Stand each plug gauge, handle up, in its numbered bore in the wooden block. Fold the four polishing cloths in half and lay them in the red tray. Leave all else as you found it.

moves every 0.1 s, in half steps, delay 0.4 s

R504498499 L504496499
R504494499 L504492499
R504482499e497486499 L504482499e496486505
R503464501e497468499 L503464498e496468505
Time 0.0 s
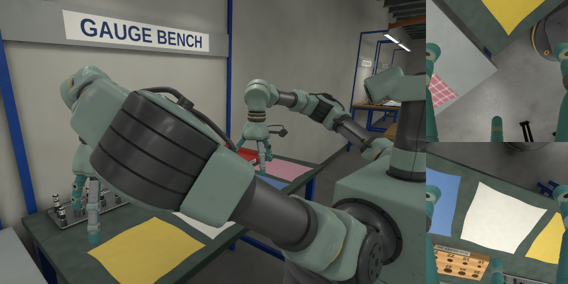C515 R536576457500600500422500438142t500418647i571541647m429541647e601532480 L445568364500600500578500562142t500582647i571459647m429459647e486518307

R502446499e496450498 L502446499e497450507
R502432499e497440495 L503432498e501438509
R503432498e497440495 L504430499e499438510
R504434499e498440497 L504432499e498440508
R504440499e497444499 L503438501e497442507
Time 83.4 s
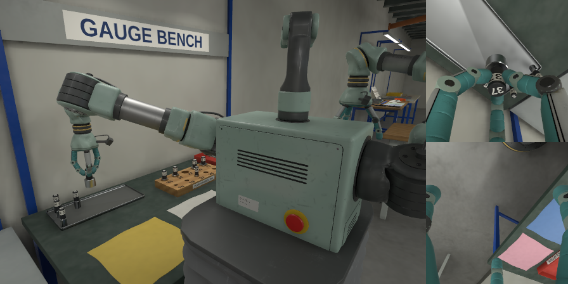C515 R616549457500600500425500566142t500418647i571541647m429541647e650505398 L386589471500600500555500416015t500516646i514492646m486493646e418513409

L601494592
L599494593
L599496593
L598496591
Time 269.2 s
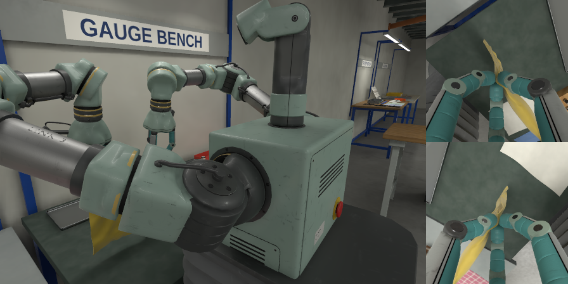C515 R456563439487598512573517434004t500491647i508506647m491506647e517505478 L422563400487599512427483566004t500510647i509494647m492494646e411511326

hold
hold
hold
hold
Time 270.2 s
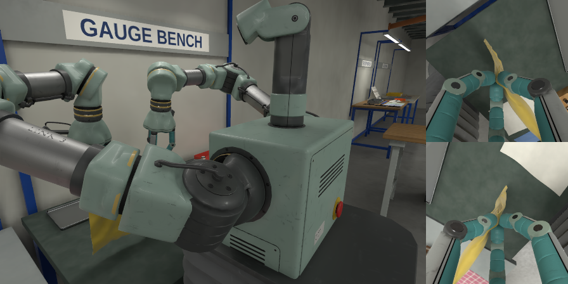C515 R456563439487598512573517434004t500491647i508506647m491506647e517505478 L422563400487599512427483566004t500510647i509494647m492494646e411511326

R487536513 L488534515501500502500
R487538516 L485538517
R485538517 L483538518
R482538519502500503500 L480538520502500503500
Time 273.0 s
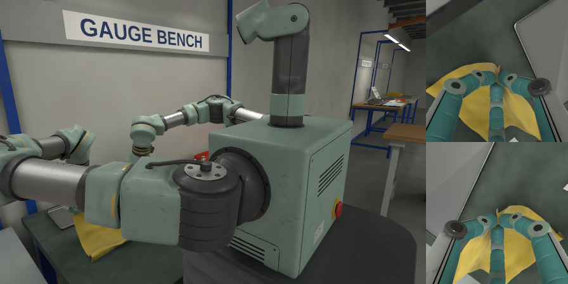C515 R428601464476594522570533437004t500491647i508506647m491506647e506532480 L394601425476594522430467563004t500510647i509494647m492494646e406536342

R503496501
hold
hold
hold
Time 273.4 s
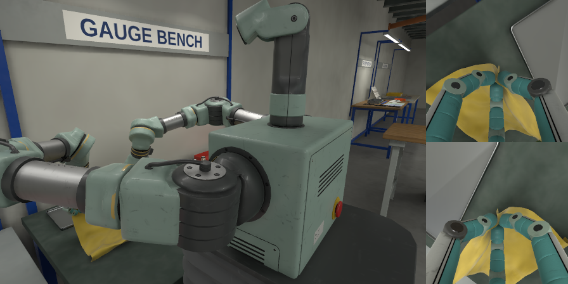C515 R427603465475594523570534437004t500491647i508506647m491506647e505534479 L393603427474594523430466563004t500510647i509494647m492494646e406537343

R501498502 L500496500
R496498505 L498496504
R491498511 L489496509
R484498515 L484496515
R480496520 L478498522
R477496523 L475498524
R478496524 L475498524
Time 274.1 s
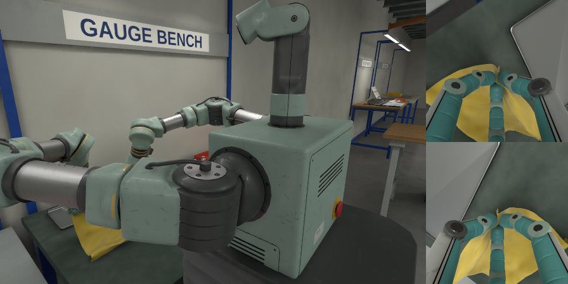C515 R427603465475594523570534437004t500491647i508506647m491506647e505534479 L392603427474594523430466563004t500510647i509494647m492494646e406537343

R479498523 L478496522
R483498518 L485496517
R488498510 L489496512
hold
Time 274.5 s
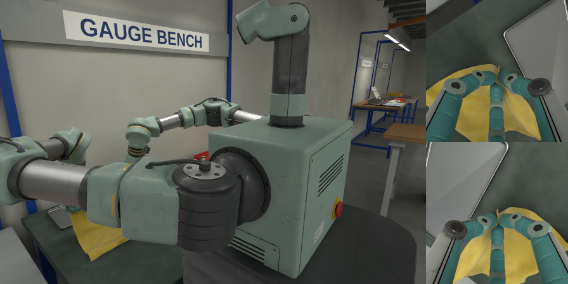C515 R423603469475594523570534437004t500491647i508506647m491506647e504534478 L388603430475594523430466563004t500510647i509494647m492494646e407538346

hold
R503496501
hold
hold
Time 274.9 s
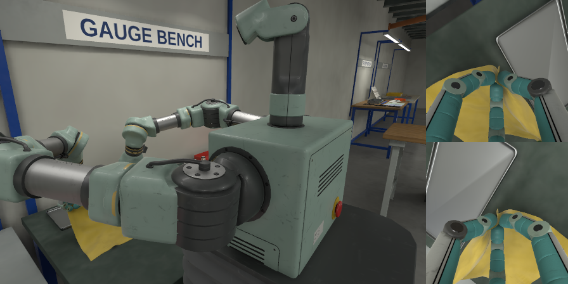C515 R419603472475594523570534437004t500491647i508506647m491506647e502535477 L385603433475594523430466563004t500510647i509494647m492494646e407538349

R506498498 L505498497
R510500493501500502500 L510500493501500502500
R515504486502500503500 L515502486502500503500e498498489
R522506478503500505500 L522506478505500504500
R526510471505500504500 L526510471505500504500
R533512466506500506500 L532514465506500506500
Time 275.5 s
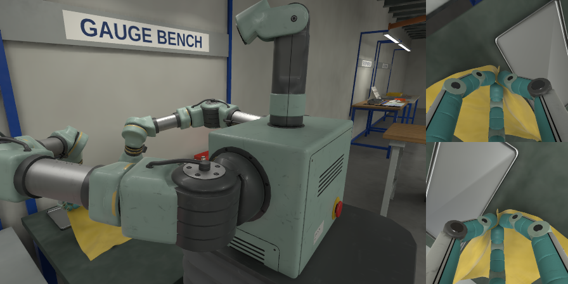C515 R419603472475594523570534437004t500491647i508506647m491506647e502536476 L385603433474594523430466563004t500510647i509494647m492494646e407538350

R535516462506500506500 L535516462506500506500
R536518464504500507500 L535518462506500506500
R536518464504500507500 L535518465506500506500
R536518467505500508500 L536518467505500508500
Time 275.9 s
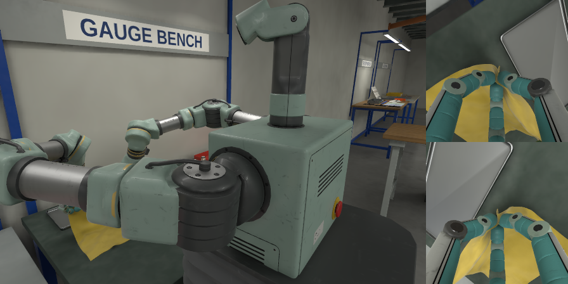C515 R422604468473593525569537438004t500491647i508506647m491506647e503536478 L388604430473593525431463562004t500510647i509494647m492494646e407538346

R537518469507500507500 L537518469505500508500
R537520469507500507500 L537518469507500507500
R538520470507500507500 L535520470507500507500
R535522470507500507500 L535520470507500507500
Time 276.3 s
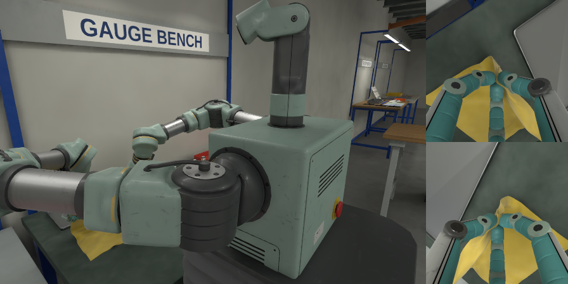C515 R427607463469591528568541439004t500491647i508506647m491506647e505536480 L393608424469591528432458561004t500510647i509494647m492494646e405540339

R533522474507500507500 L533522474507500507500
R530522476507500507500 L531522475505500508500
R526520478504500507500 L526520478504500507500
R523520480504500507500 L524518482504500507500
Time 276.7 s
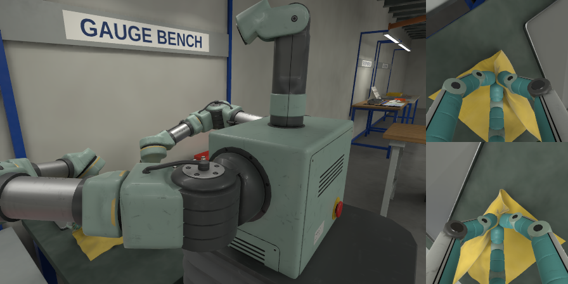C515 R433611458465588531566547441004t500491647i508506647m491506647e506537480 L398611419465588532434453559004t500510647i509494647m492494646e405543334

R522520483503500505500 L521518484505500504500
R521518484503500505500 L522520486505500504500
R519518485505500504500 L521520484503500505500
R519520485505500504500 L519520485503500505500
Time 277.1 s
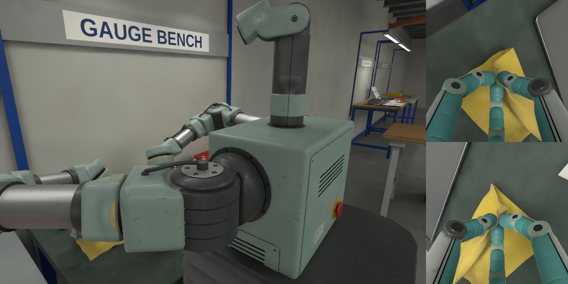C515 R437614454462586535564551443004t500491647i508506647m491506647e506539480 L402615415462586535436448557004t500510647i509494647m492494646e405546330

R519522485505500504500 L519520485503500505500e500506500
R517520486503500505500 L517520486e499496503
R517516489 L516516492502500503500e499470520
R512512492502500503500e497510499 L512510492502500503500e499454527
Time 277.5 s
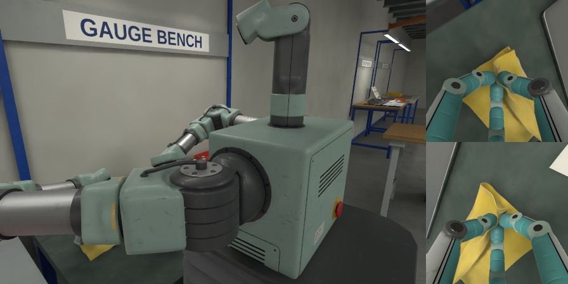C515 R440618452460584537562554444004t500491647i508506647m491506647e505541480 L405618413460584537438445556004t500510647i509494647m492494646e405549329

Le500456526
R506502498 L505500497
hold
R504498499
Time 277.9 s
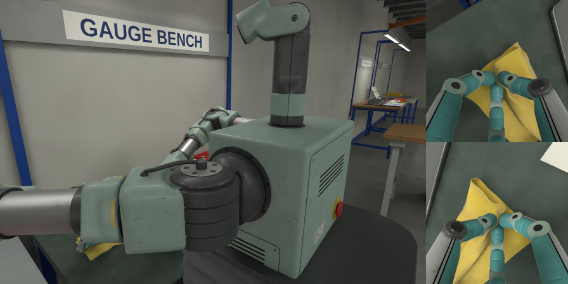C515 R442621450458582538561557445004t500491647i508506647m491506647e504543479 L407621411458583538439443555004t500510647i509494647m492494646e405548329

hold
hold
R503498501499500498500 L503498498499500498500
R504498499498500497500 L503498498498500497500
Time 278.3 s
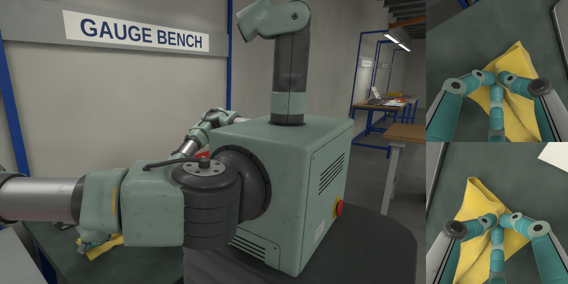C515 R442622449457582539561558445004t500491647i508506647m491506647e504544479 L408622411457582539439442555004t500510647i509494647m492494646e405543332

R504498499495500496500 L503498498
R504498499495500496500 L505498497495500496500
R504500499495500496500 L505498497495500496500
R504500499497500495500 L505498497494500494500
R504500499497500495500 L505498497
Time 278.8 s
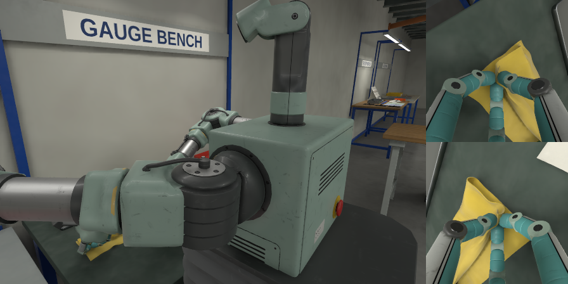C515 R443622449458583538562556445004t500491647i508506647m491506647e504544479 L408622410458582538439443555004t500510647i509494647m492494646e405543331

R504498499495500496500 L505498497497500495500
R503498498495500496500 L505498497497500495500
R504498499495500496500 L505498497495500496500
hold
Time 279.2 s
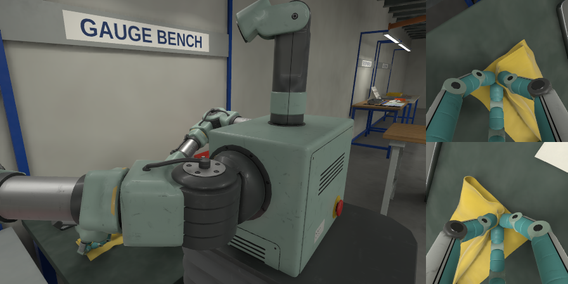C515 R443623449460584536563553444004t500491647i508506647m491506647e504544479 L408623410460585536437447557004t500510647i509494647m492494646e405542332

hold
hold
hold
Lt500508498
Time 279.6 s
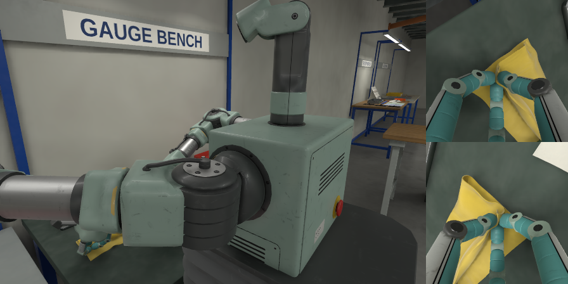C515 R443623449463586534564550442004t500491647i508506647m491506647e505544480 L409623409463586534436449558004t500510647i509494647m492494647e405542331

hold
Lt500508498
Lt500512500
Lt500514501
Lt500515501
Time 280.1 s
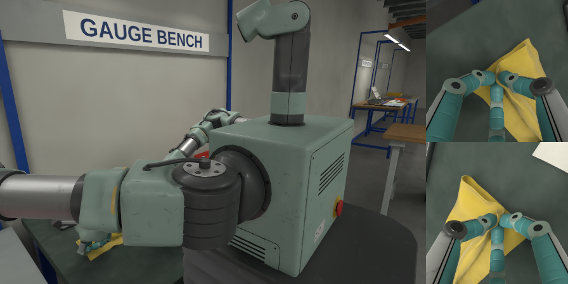C515 R443623449463587533564550442004t500491647i508506647m491506647e505544480 L409623409463587534436450558005t500511647i509495647m491495647e405541332

Lt500516501
hold
hold
hold
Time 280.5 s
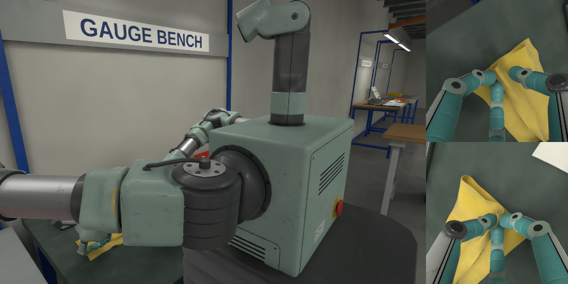C515 R443623449463587533564550442004t500491647i508506647m491506647e505544480 L409623409463587534436450558016t500528646i509495647m491495646e405541332

hold
Rt500492499
hold
Rt500492498
Rt500490499
Rt500488500
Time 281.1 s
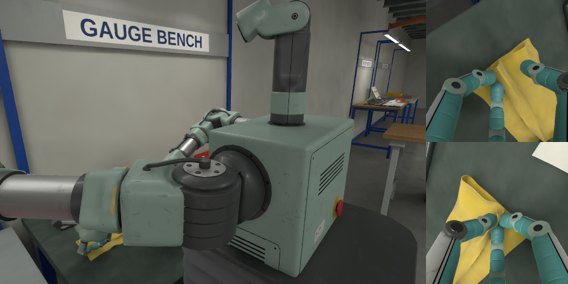C515 R443623449463587533564550442004t500491647i508506647m491506647e505544480 L409623409463587534436450558025t500541647i509495647m491495646e405541332

Rt500485501
Rt500484501
Rt500486501
hold
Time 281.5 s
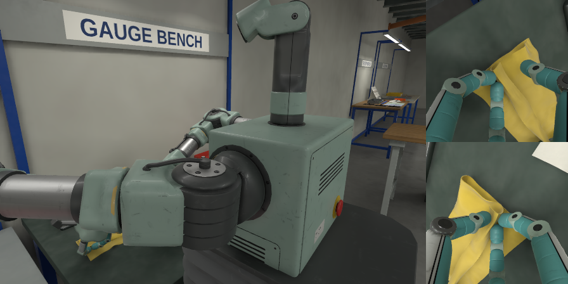C515 R443623449463587533564550442009t500483645i509505647m491505647e505544480 L409623409463587534436450558025t500541647i509495647m491495646e405541332

hold
Rt500499500
hold
hold
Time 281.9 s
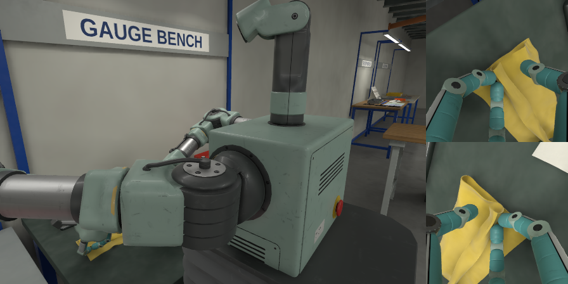C515 R443623449463587533564550442021t500465646i509505647m491505647e505544480 L409623409463587534436450558025t500541647i509495647m491495646e405541332

R503494498499500498500 L504492499499500498500
R503490498498500497500 L504488499498500497500
R505484497494500494500 L503482498496500493500
R505480497493500493500 L505480497493500493500
R508478497492500491500 L505478497492500491500
R508476497492500491500 L507478496492500491500
R508476497492500491500 L505476497492500491500
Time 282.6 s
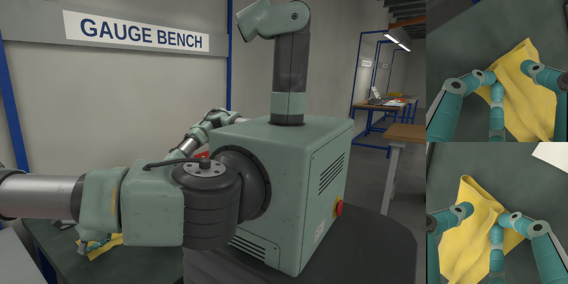C515 R443623448464587533565549442025t500459647i509505647m491505647e505544480 L409622409464587533435451558025t500541647i509495647m491495646e405541332

R505476497492500491500 L507476496492500491500
R505478497492500491500 L508476497492500491500
R505478497492500491500 L508476497492500491500
R508478497492500491500 L508478497492500491500
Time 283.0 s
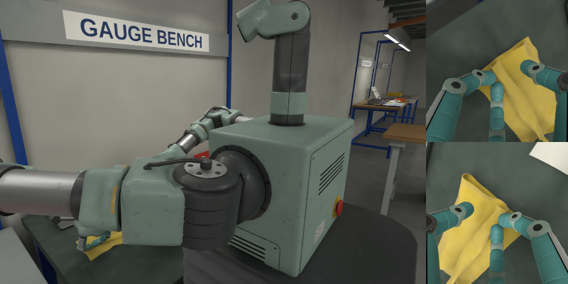C515 R444620448467590530567545440025t500459647i509505647m491505646e506542481 L409620409467589530434455560025t500541647i509495647m491495646e405538331

R508478497493500493500 L505478497492500491500e505476511
R507478496493500493500 L505480497493500493500e505478511
R505482497494500494500 L506482498494500494500e504482509
Le502494506
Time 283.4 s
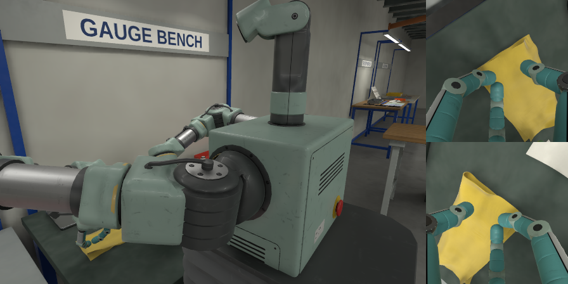C515 R445616447472593525569538438025t500459647i509505647m491505646e507540481 L410616408472593526431462562025t500541647i509495647m491495646e405535331

hold
hold
L502496499
hold
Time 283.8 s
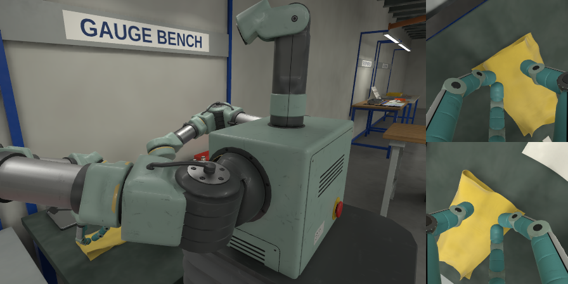C515 R445614447476595521570532437025t500459647i509505647m491505646e507539482 L411614407476595522430468563025t500541647i509495647m491495646e406531332

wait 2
R501498502499500498500 L499498503499500498500
R496498505497500495500 L497498507498500497500
R489500512495500492500 L490500514493500493500
R482502517491500489500 L484502520491500489500
R477502520490500488500 L479502526487500487500
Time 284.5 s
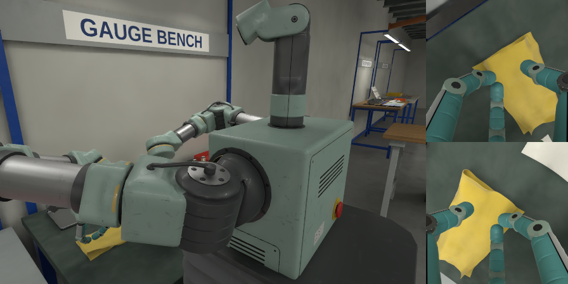C515 R445613446477595521571531436025t500459647i509505647m491505646e508538482 L411613407477595521429469564025t500541647i509495647m491495646e406531332

R475502521487500487500 L478502529487500487500
R475502521486500485500 L478502529487500487500
R475502521486500485500 L479502526487500484500
R475502521486500485500 L477502527487500484500
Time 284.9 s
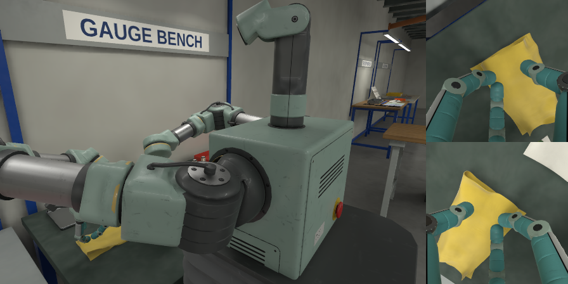C515 R444613447480596519571528436025t500459647i509505647m491505646e507539481 L410613408479596519429472564025t500541647i509495647m491495646e406531334

R475502521487500487500 L477502527487500484500
R475504521488500486500 L477502527487500487500
R477506520488500486500 L480504525487500487500
R482508517488500486500 L485506522490500488500
